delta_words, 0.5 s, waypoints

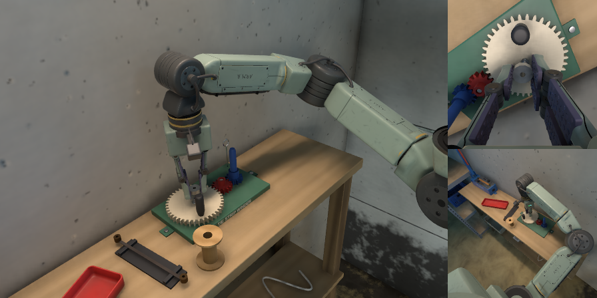R -92 479 638, 0 100 1, -97 0 -23, 22. Camera 552, -3 53 85, 100 6 0

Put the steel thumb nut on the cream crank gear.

R left 2 down 6 near 2 ccw 1 close 22
